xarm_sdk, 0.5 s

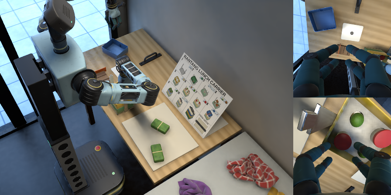R 358 -8 923, 2 -4 -100, -57 82 -5, 47, tips 19 -31 132, 19 32 131, -19 31 131, -19 -31 131. L 464 304 1146, 0 0 -100, 17 -99 0, 15, tips 19 15 131, 19 -15 131, -19 -15 131, -19 15 131. Base. Camera -182 -1055 2312, 34 53 -78, 84 -54 0
right.set_servo_cartesian([358.3, -7.8, 923.1, -177.2, -0.2, -145.5])
right.set_gripper_position(356)
right.move_thumb(18.8, -31.4, 131.5)
right.move_index(18.6, 31.6, 131.0)
right.move_middle(-18.6, 30.5, 130.7)
right.move_ring(-18.6, -30.7, 131.0)
left.set_servo_cartesian([464.0, 304.5, 1145.8, 179.8, -0.1, 9.6])
left.set_gripper_position(111)
left.move_thumb(18.6, 15.3, 130.8)
left.move_index(18.6, -15.5, 131.2)
left.move_middle(-18.6, -15.2, 131.5)
left.move_ring(-18.6, 15.0, 130.9)
base.move(0.0, 0.0, 0.0)

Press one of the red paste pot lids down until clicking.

right.set_servo_cartesian([344.2, 0.9, 955.7, -178.4, -0.2, -135.0])
right.set_gripper_position(266)
right.move_thumb(18.8, -25.4, 130.5)
right.move_index(18.6, 26.6, 131.0)
right.move_middle(-18.6, 25.5, 130.7)
right.move_ring(-18.6, -25.8, 131.0)
left.set_servo_cartesian([464.2, 304.4, 1145.8, 179.9, 0.0, 9.6])
left.set_gripper_position(112)
left.move_thumb(18.5, 15.9, 130.9)
left.move_index(18.6, -15.4, 131.3)
left.move_middle(-18.6, -15.1, 131.5)
left.move_ring(-18.6, 15.1, 130.9)
